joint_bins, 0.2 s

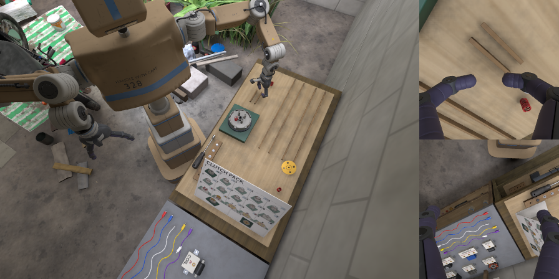R joints 143 27 -112 105 -83 46 72, 340 -227 1274, 0 0 -100, 0 100 0, 126, tips 0 -74 146, 0 74 147. L joints 90 87 -119 94 -61 -2 82, 237 573 924, -1 0 -100, -97 25 1, 31, tips 0 24 130, 0 -23 131. Torso joints 631. Base. Camera 755 -20 1961, -36 16 -92, 48 88 -4

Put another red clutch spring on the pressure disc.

128 128 128 128 128 128 128 255 128 128 128 128 128 128 117 130 125 93 142 146 97 62 128 128 128 128 128 128 128 128 128 128
